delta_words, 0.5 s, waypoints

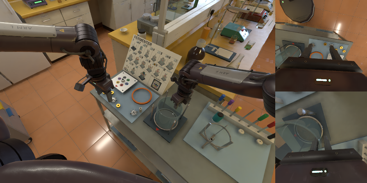R 231 626 399, 0 100 0, 83 0 56, 18. L -155 477 360, 0 100 0, -79 0 61, 61. Base. Camera 749, 0 78 63, 100 0 0

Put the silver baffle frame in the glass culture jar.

R right 4 up 87 near 4 L right 0
